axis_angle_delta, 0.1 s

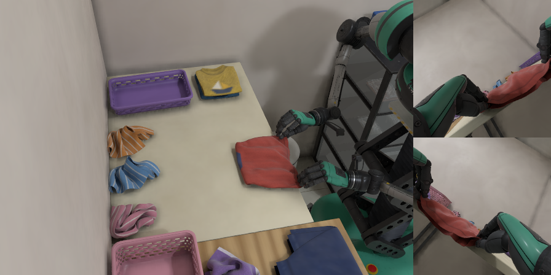R 420 -186 775, 83 19 -53, 51 13 85, 0, tips 14 38 126, 20 52 126, 3 51 127, -13 47 122, -28 49 109. L 427 20 781, 82 -22 -53, -51 14 -85, 0, tips 14 -39 125, 20 -51 126, 4 -51 126, -12 -47 122, -27 -49 109. Base. Camera 900 777 1772, -15 -70 -69, -98 20 0

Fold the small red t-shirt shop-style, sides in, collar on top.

right position: 0.2 0.1 0.6; gripper: 0.0; thumb: 0.3 2.5 -0.9; index: -0.1 -1.3 -0.5; middle: 0.1 -0.8 -0.4; ring: 0.0 0.1 0.0; little: 0.0 0.1 0.0
left position: 0.2 0.1 0.6; gripper: 0.0; thumb: 0.5 -3.3 -1.5; index: -0.1 1.8 -0.8; middle: 0.1 0.9 -0.5; ring: 0.0 0.0 0.0; little: 0.0 0.0 0.0
base: 0.0 0.0 0.0
